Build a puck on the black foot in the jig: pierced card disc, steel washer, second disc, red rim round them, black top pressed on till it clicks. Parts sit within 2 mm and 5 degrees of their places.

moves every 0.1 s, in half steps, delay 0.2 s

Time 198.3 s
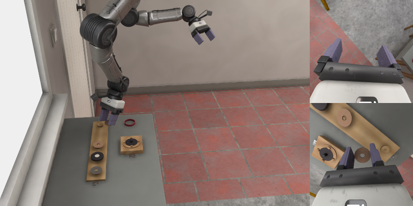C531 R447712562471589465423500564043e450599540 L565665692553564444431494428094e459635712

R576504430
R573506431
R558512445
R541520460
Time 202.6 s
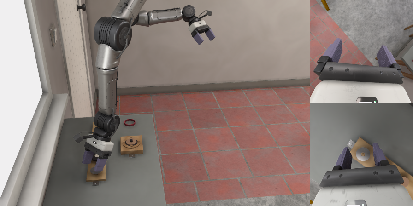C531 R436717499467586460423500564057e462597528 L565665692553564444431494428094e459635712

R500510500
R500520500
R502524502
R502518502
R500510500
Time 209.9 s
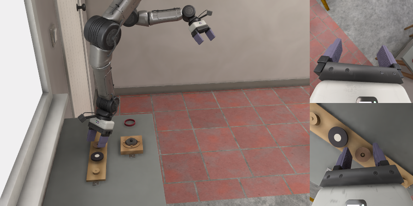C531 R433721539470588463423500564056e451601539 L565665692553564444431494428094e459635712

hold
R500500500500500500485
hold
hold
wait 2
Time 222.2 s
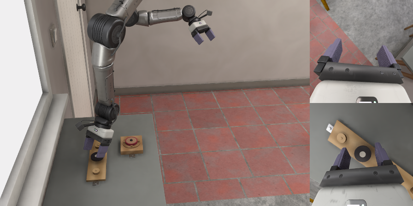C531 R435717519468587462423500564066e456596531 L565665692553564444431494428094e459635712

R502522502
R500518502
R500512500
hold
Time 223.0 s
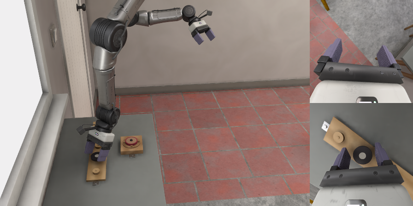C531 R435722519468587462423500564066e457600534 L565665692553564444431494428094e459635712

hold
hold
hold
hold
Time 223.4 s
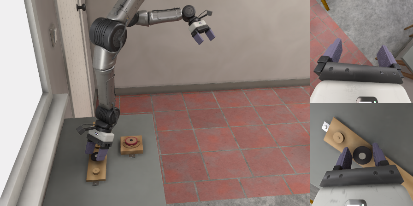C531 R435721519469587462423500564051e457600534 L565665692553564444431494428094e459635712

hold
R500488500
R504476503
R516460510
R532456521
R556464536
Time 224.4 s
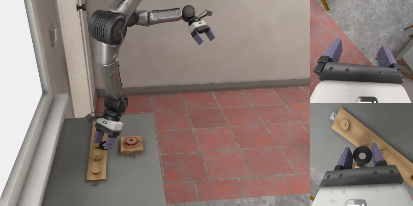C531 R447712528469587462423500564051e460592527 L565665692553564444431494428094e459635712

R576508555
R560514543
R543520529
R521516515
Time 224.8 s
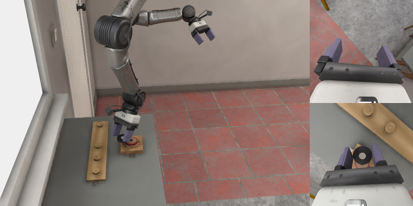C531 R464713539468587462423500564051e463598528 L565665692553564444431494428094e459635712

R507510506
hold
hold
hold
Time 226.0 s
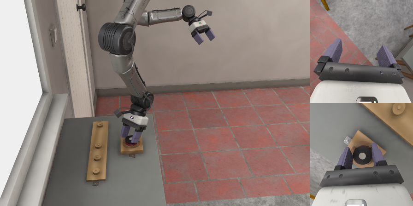C531 R468717542469587462423500564060e464603531 L565665692553564444431494428094e459635712

hold
R498494500
R498488498
R498486498
R500488498
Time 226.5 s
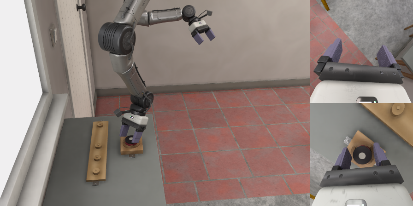C531 R468716542469587462423500564060e464602531 L565665692553564444431494428094e459635712

R500492498
hold
hold
R500500500500500500460
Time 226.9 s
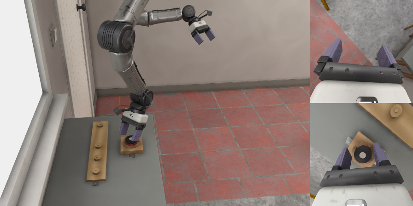C531 R468715542469587462423500564060e464600530 L565665692553564444431494428094e459635712

R500500500500500500460
R500500500500500500460
hold
R500500500500500500460
R500500500500500500460
R500500500500500500463
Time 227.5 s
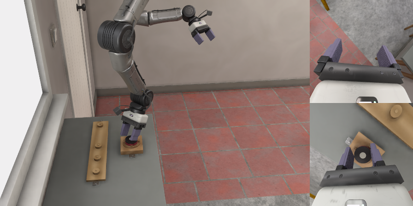C531 R468715542469587462423500564037e464600530 L565665692553564444431494428094e459635712

hold
hold
hold
hold
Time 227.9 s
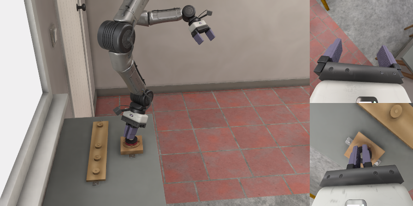C531 R468715542469587462423500564001e464600530 L565665692553564444431494428094e459635712

hold
hold
R500506500
R500510500
R500512500
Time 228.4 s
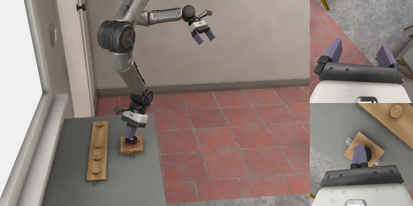C531 R467715542469587462423500564000e464601530 L565665692553564444431494428094e459635712

R500512498
R500514498
R499520496
R499522496
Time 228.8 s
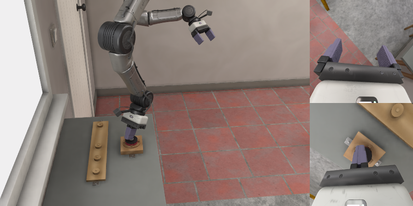C531 R467716542468587462423500564000e464602531 L565665692553564444431494428094e459635712

R499524494
R499526494
hold
hold
R500512498
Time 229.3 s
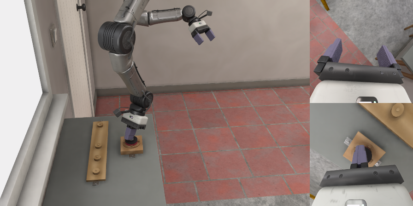C531 R467717542469587463423499564000e464602531 L565665692553564444431493428094e459635712

R502496500
R507470507
R511444517498500502540
R521428527500500500540
R530424535500500500540
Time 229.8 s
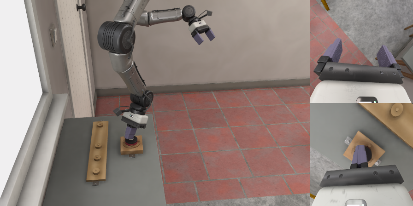C531 R468712543469587462423500564000e464598528 L565665692553564444431494428094e459635712

R528434532500500500540
R521450525500500500540
R513472515500500500540
R505490507500500500540
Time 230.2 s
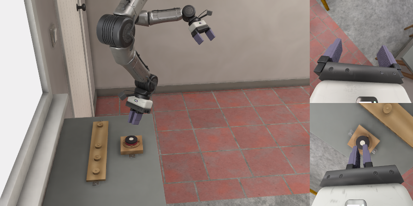C531 R474698549469587462423500564020e465592523 L565665692553564444431494428094e459635712

R502498502500500500536
hold
hold
hold
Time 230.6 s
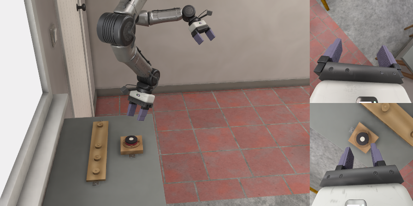C531 R475696550469587462423500564061e465592523 L565665692553564444431494428094e459635712

hold
hold
hold
hold
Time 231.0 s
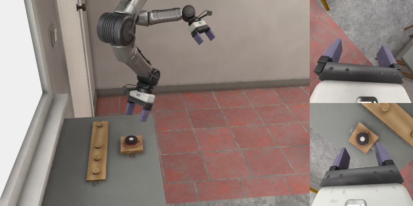C531 R475696550469587462423500564070e465592523 L565665692553564444431494428094e459635712

hold
hold
hold
hold
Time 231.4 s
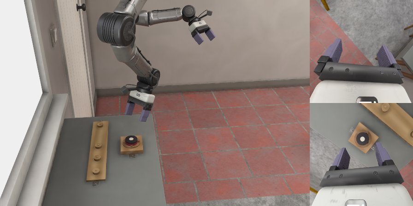C531 R475696550469587462423500564070e465592523 L565665692553564444431494428094e459635712

hold
hold
hold
hold
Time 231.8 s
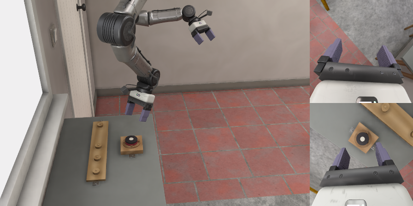C531 R475696550469587462423500564070e465592523 L565665692553564444431494428094e459635712

done
